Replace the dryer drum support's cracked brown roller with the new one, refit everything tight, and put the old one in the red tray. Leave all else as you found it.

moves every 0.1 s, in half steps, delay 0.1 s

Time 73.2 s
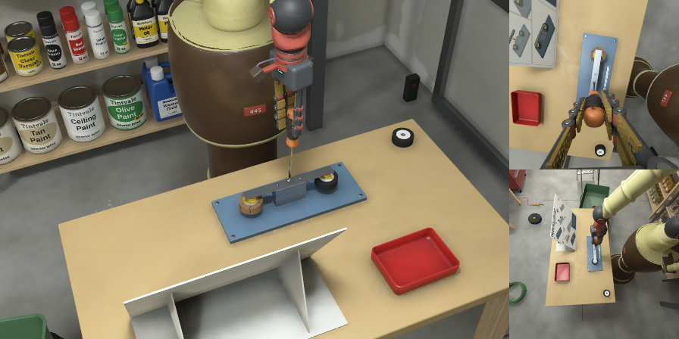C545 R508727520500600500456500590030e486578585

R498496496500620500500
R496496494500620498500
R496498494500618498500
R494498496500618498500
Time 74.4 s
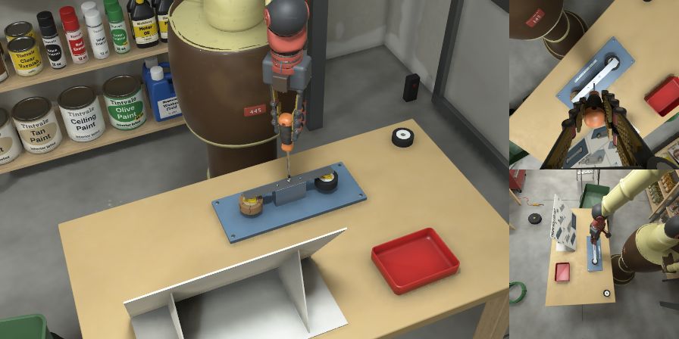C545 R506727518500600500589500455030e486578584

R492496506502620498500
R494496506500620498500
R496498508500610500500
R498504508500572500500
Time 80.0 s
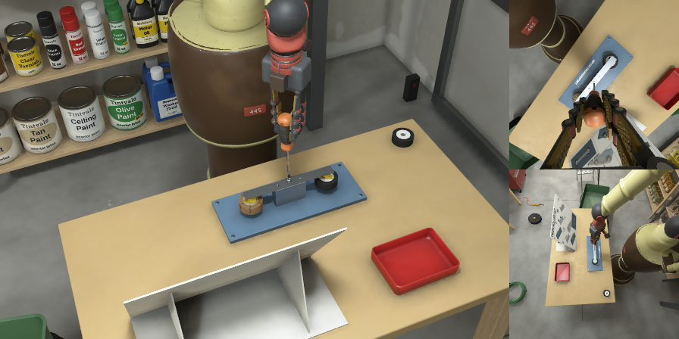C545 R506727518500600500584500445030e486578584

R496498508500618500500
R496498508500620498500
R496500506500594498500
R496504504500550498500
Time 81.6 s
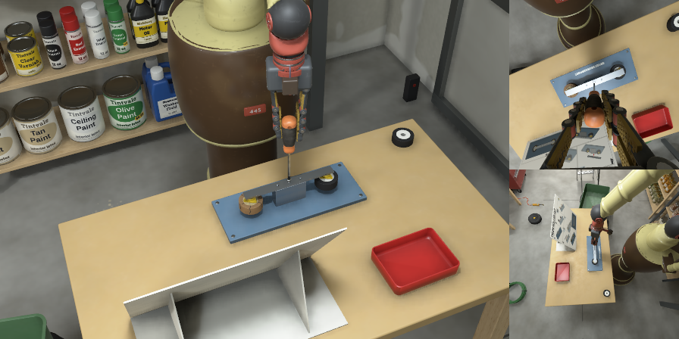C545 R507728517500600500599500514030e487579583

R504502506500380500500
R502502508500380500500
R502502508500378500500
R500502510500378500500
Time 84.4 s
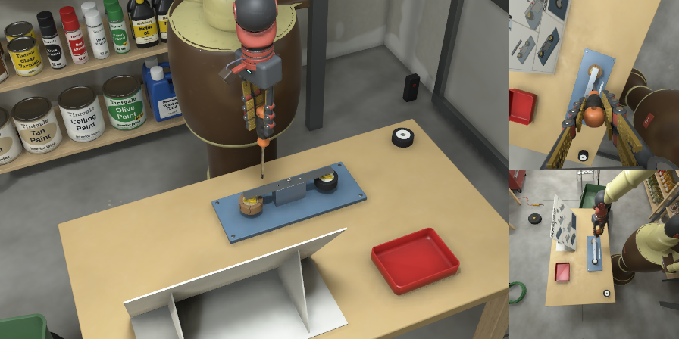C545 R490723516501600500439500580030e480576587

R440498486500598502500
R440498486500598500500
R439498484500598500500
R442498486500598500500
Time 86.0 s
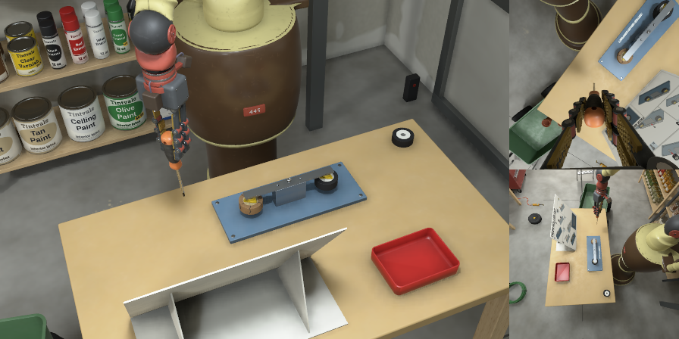C545 R443725502501600500585499447030e462581575

R444500488502598502500
R444498486504598504500
R444502490508596504500
R446506488508596506500
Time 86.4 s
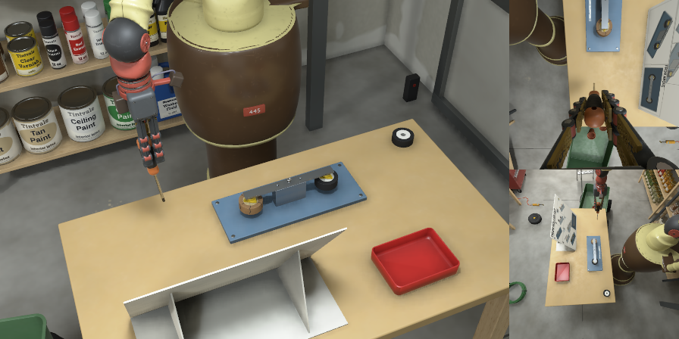C545 R431725498500600503532503405030e457584571

R446510488508596506500
R446512488508596508500
R446514488508596510500
R446514488508594514500
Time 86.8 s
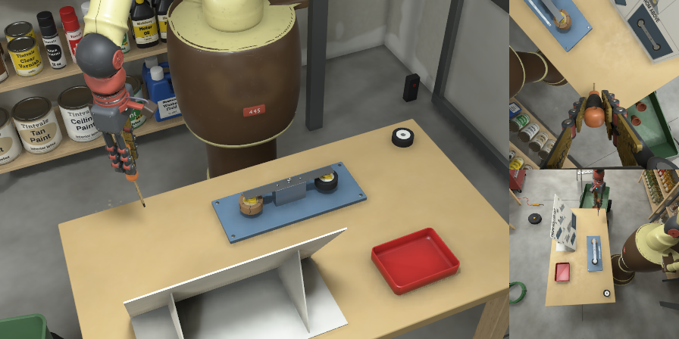C545 R420728495500599510465510407030e450589564

R446514488508594514500
R446514488508594516500
R448516490508594516500
R452520487509586518500
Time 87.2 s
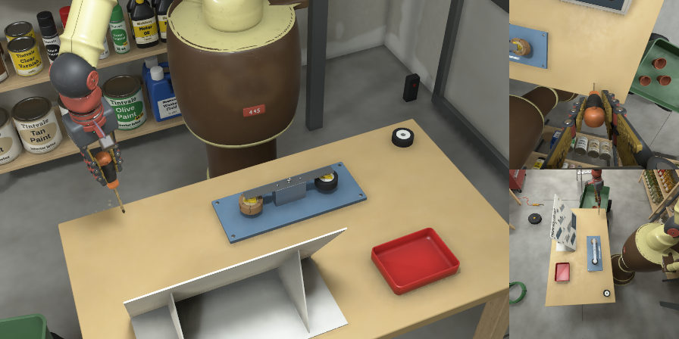C545 R408732492499598517415508449030e444596556

R457530483509574518500
R473550479512548514500
R489566476514524508500
R501568474512508504500
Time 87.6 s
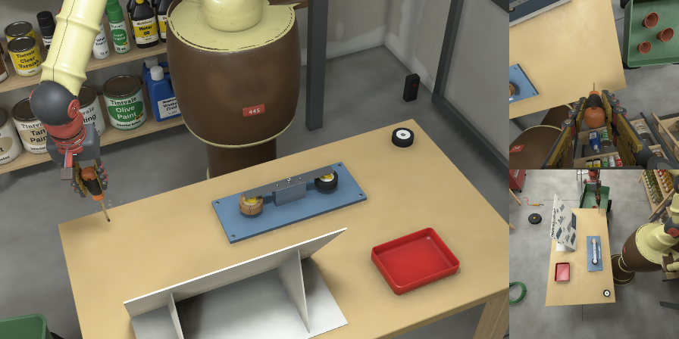C545 R401740488499596526400501491030e438607548

R503554470506502504500
R503538464500500502500
R505528456494500500500
R506538438486500498500
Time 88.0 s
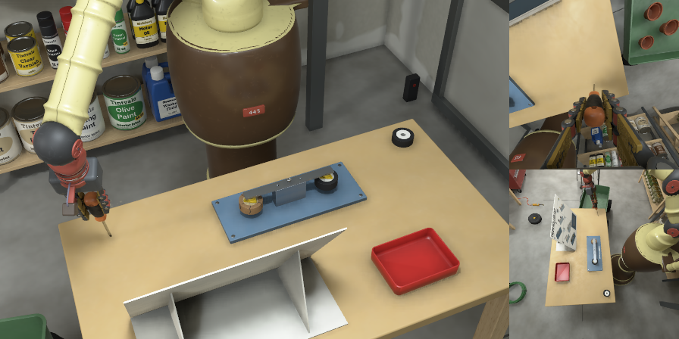C545 R401750480498595532400500493031e436620538

R506552428480500499500
R508566426476500499500
R506574430470500499500
R504576440466498499500
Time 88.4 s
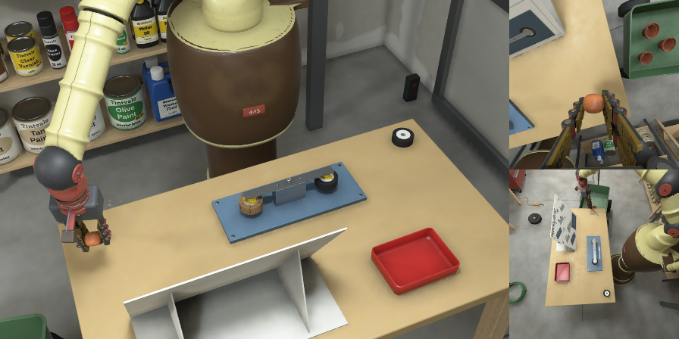C545 R402761465499598521400500493031e436631532

R503574452468498499500
R503570466474500499500
R503562476482500499500
R502550484488500500500
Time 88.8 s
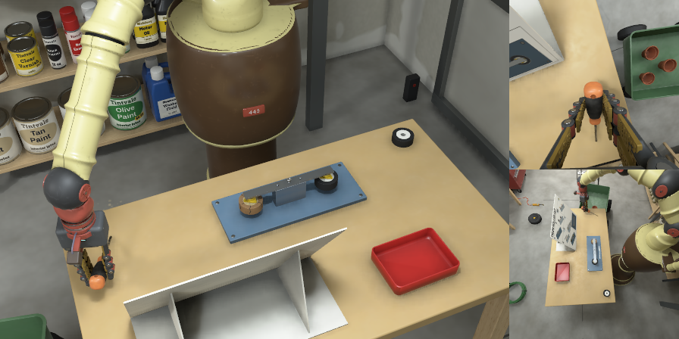C545 R403776456500600505400500493031e435639529

R502538490492500500500
R502524494
R502516498
hold
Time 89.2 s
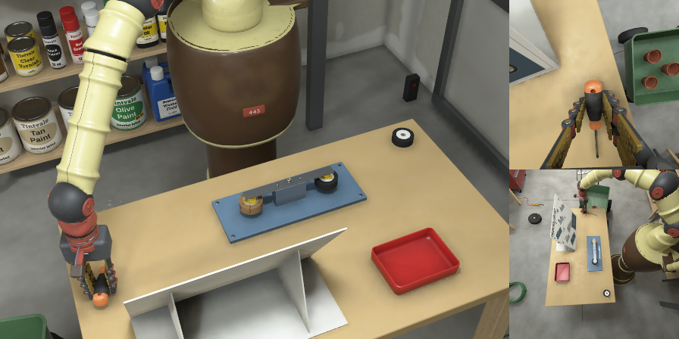C545 R403784454500600503400500493031e434646527

hold
R500498502494500500500
hold
hold
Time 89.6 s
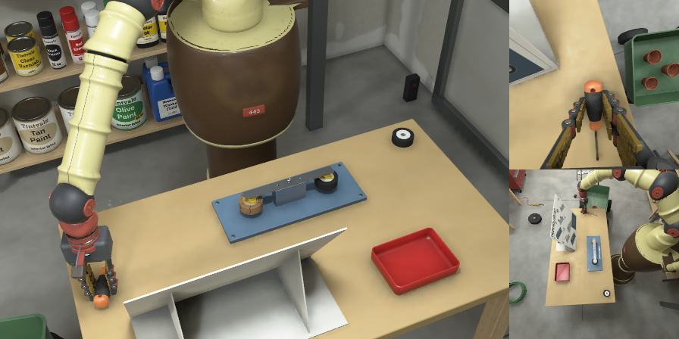C545 R403784454500600502400500493030e434647527

R502496502500500500500
hold
hold
hold
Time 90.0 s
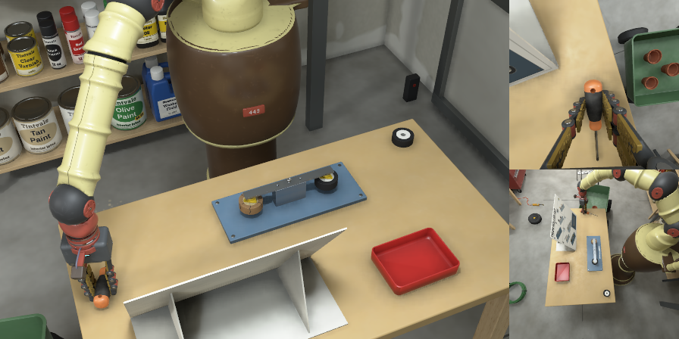C545 R403785454500600503400500493030e434647527

R502494504500500500500
hold
hold
hold
hold
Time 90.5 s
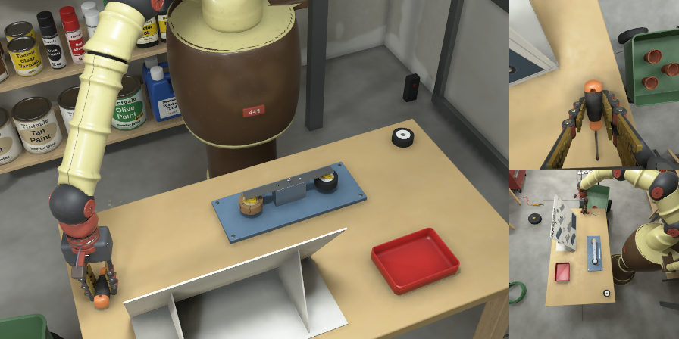C545 R403784454500600503400500493030e434647527

R500496502500500500521
hold
hold
hold
hold
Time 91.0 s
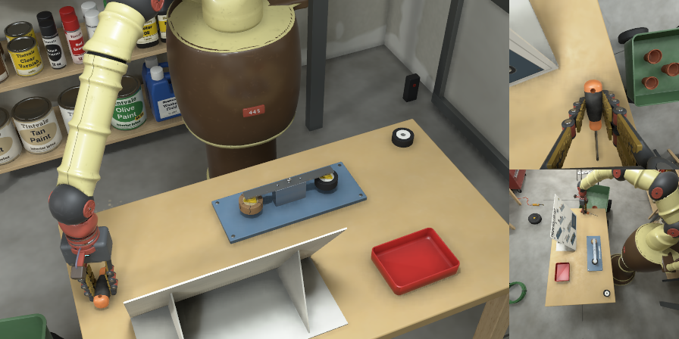C545 R403785454500600503400500493031e434647527

R502496504
hold
hold
hold
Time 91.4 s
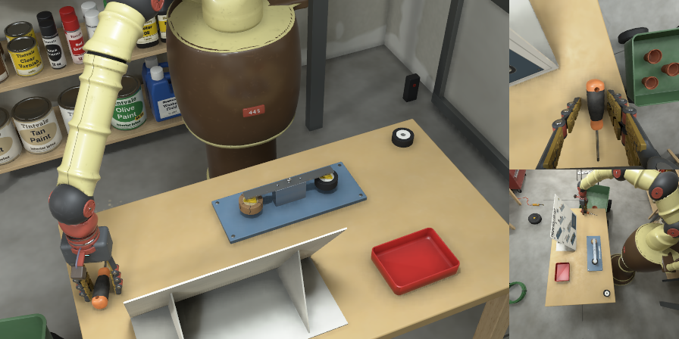C545 R403785454500600503400500493051e434647527

hold
hold
R502494502498500500500
R504494504494500500500
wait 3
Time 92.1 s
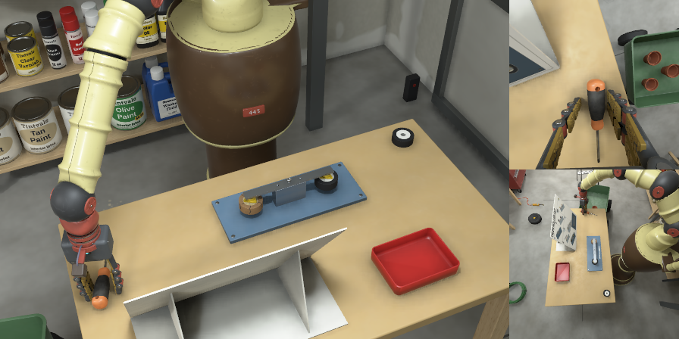C545 R404784454500600500400500493051e434645528

R502496502
hold
R502490504
R502480504
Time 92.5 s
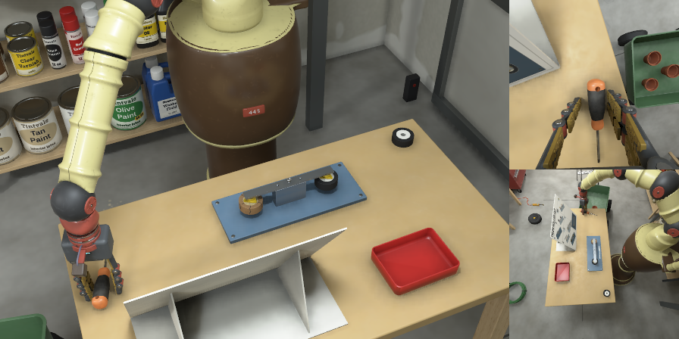C545 R404784454500600500400500493051e434645528

R504462504500494500485
R512438510500482500500
R529422519500464500500
R547416531500440500500
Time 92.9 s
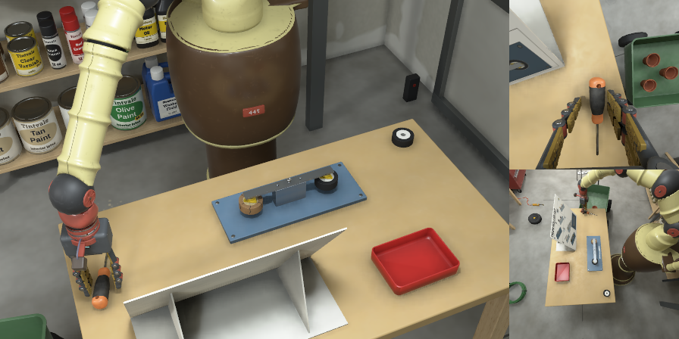C545 R404778455500600500401500488050e435640530

R561422540500420500500
R571432544502406500500
R573448544502402500500
R573468546502400500500
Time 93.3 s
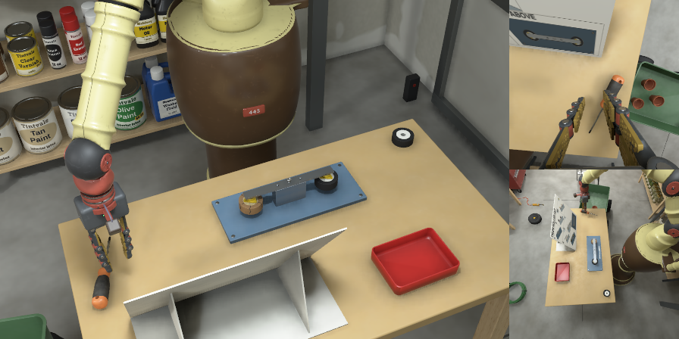C545 R415763461500600499419499441036e442622536

R573482546502400500500
R573492546502400500500
R573496546502400500500
R573498548502400500500
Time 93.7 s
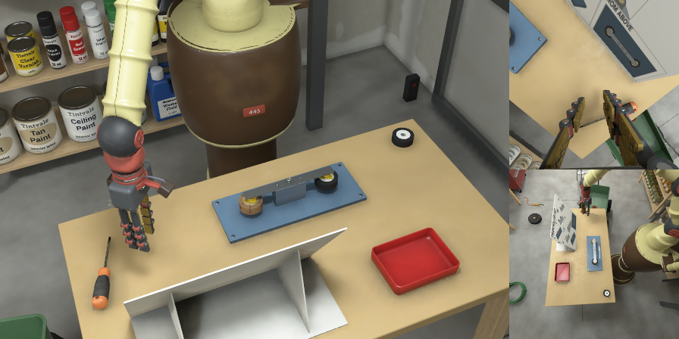C545 R429759470500600499476499403036e450613542

R573496546502400500500
R573496546500402500500
R571496546500402500500
R571498546500402500500
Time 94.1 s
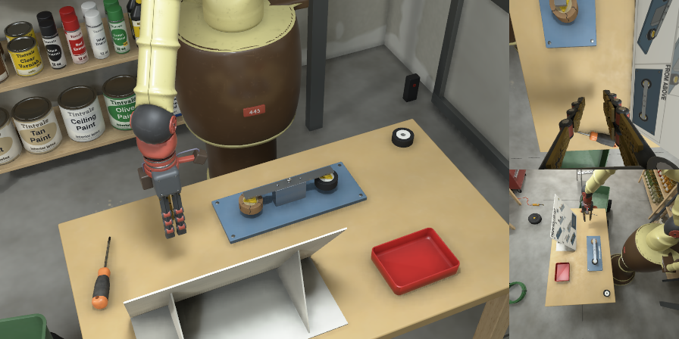C545 R444759479500600500544500410036e458607546

R571496546502400500500
R573498548502400500500
R573496546500402500500
R573498546500402500500
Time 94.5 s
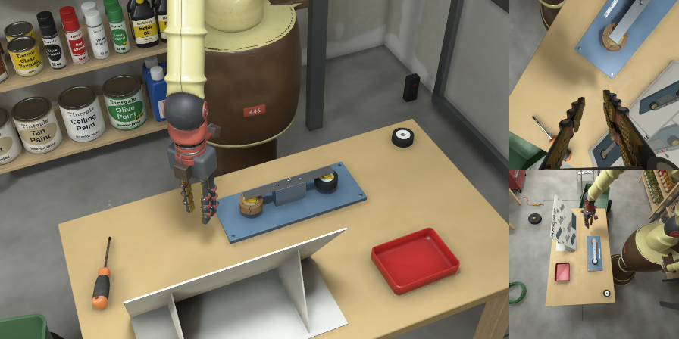C545 R458759489500600500592500460036e465603550

R571498546500402500500
R571496544500400500500
R571496546502400500500
R571498546502402500500
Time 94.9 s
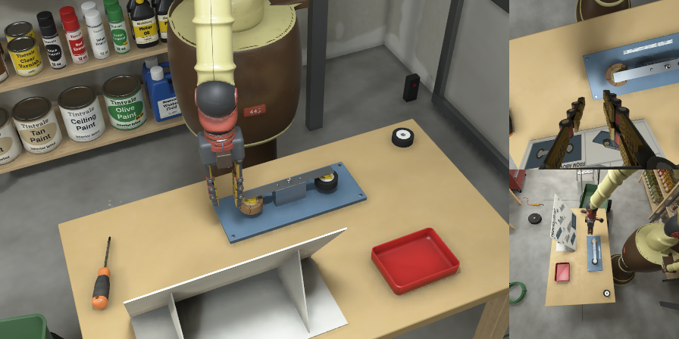C545 R473759498500600499596500528036e473600554

R571498546500402500500
R571498546500402500500
R571498546500400500500
R571498546500400500500
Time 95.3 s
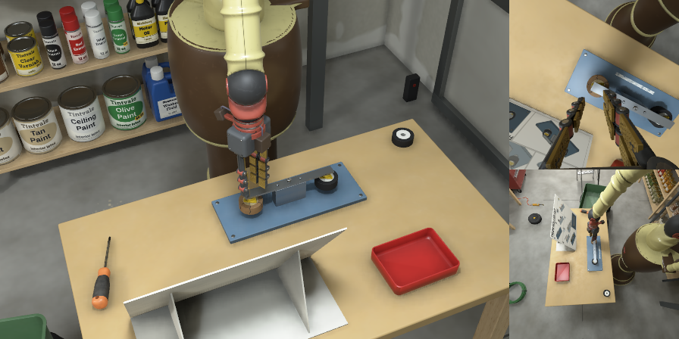C545 R487759507499600500556501583036e481597558

R569498544502404500500
R565498542502408500500
R555500536502420498500
R541500527500442498500
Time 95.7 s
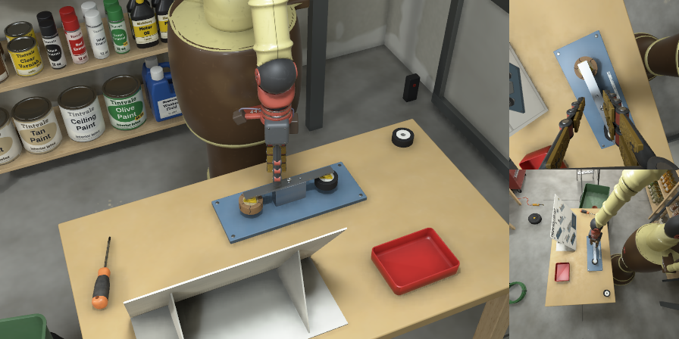C545 R501759516499600500491500600036e490596562

R523498517500466498500
R508498510500484498500
hold
hold
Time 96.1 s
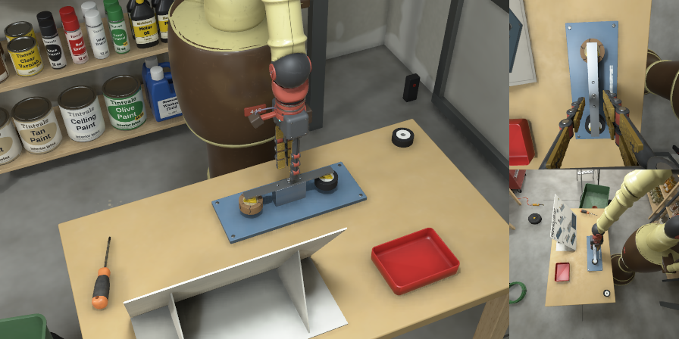C545 R507759520499600500462500593036e493595564

R496496500
R498496500500502500495
R498502500
R496510500
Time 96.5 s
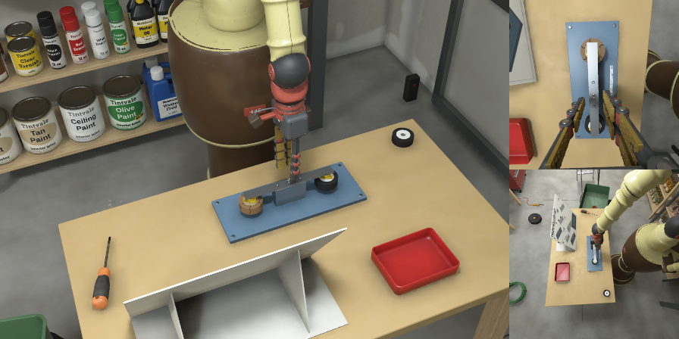C545 R507759520500600500462500593036e493595564

R494522500
R496528500500502498500
R496530500
R496524500
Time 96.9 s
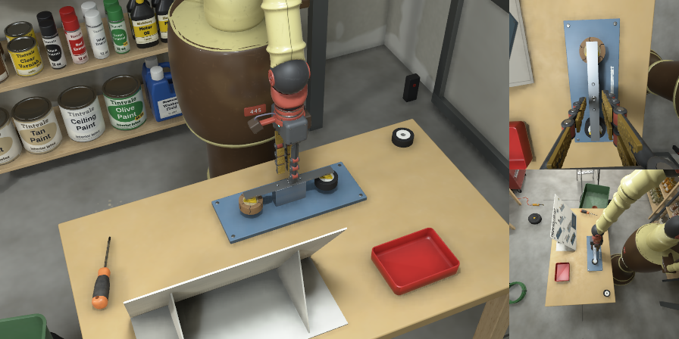C545 R507763519500600500463500593031e494598561

R496514500
R496506502
R498500502
hold
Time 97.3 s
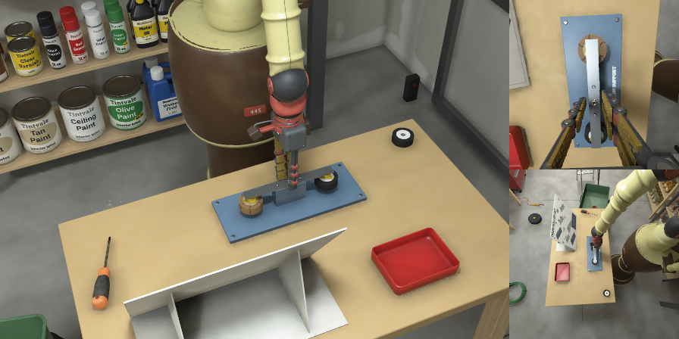C545 R507767519500600500463500593031e494601559

R498498502
R498498502500500500484
hold
hold
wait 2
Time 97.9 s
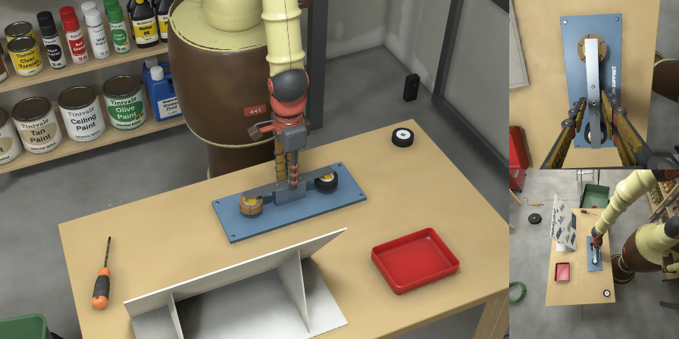C545 R507768519500600500463500593031e494601558

hold
hold
hold
hold
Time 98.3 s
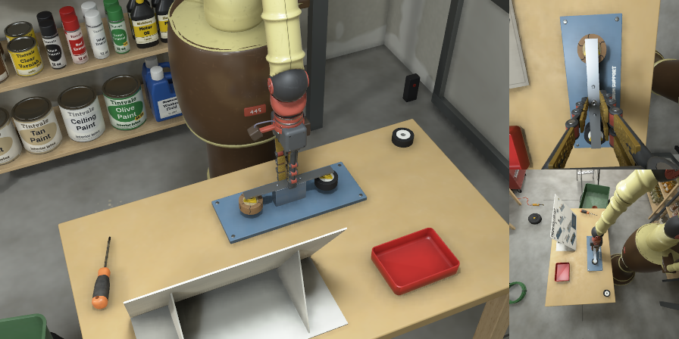C545 R507768519500600500463500593022e494601559

R496496500500500500492
hold
hold
hold
hold
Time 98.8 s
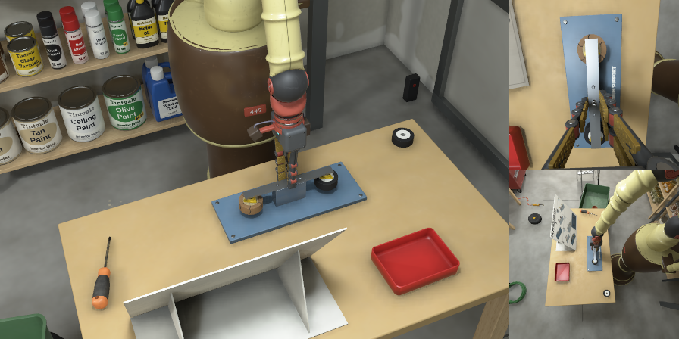C545 R507768519500600500463500593021e494601558

hold
hold
R498492502
R498486500
R500472498
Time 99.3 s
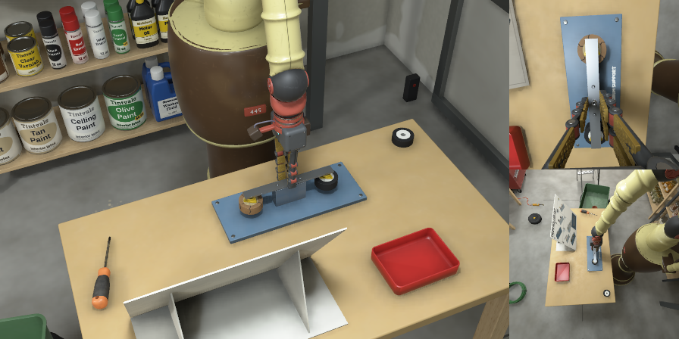C545 R507767519500600500463500593021e494601559

R504462490
R513464464
R522476435
R529504415
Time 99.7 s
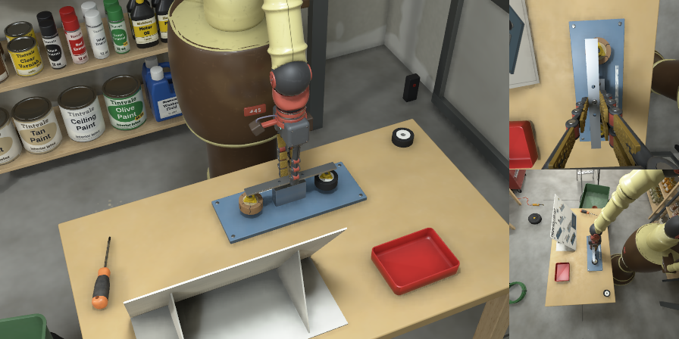C545 R509761515500600500463500593021e494598561

R533532411
R530558423
R524568437
R513572464
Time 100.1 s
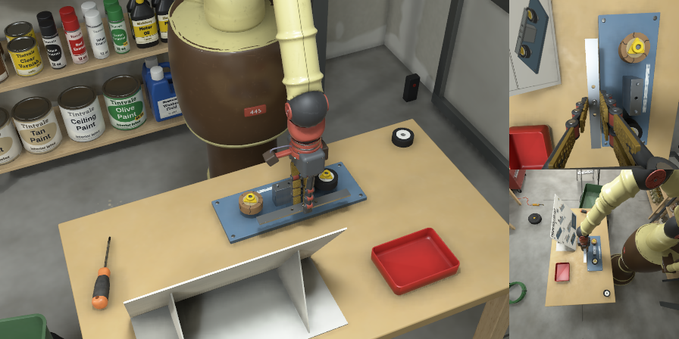C545 R515769497500600502463498593021e498607550

R506568484
R498554500
R498536502
R498520502
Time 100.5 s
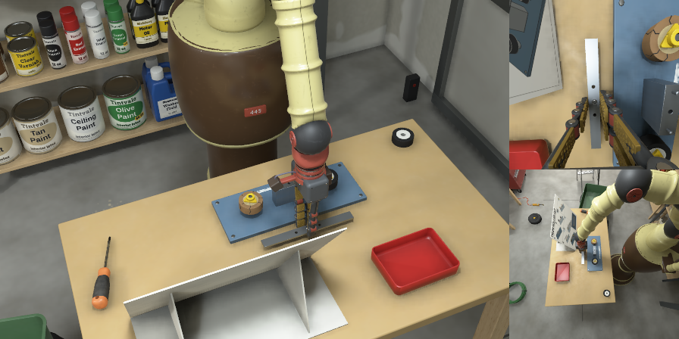C545 R517782494500600501463499593021e501620542

R498510502
R498502500
hold
hold
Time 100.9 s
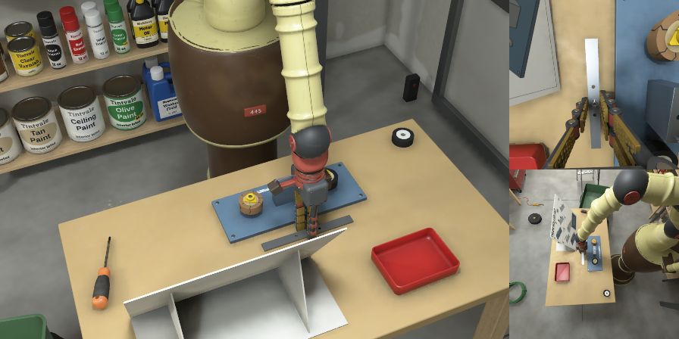C545 R517785494500600500463500593021e501622541

hold
hold
R496498502
R494498500
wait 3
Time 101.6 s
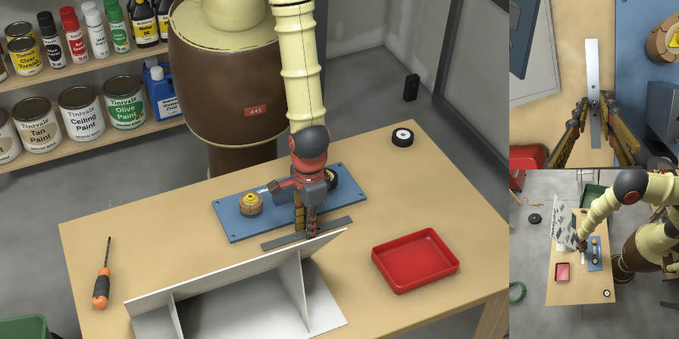C545 R517785493500600500463500593021e501622541

hold
R498498502500500500514
R498498502500500500512
hold
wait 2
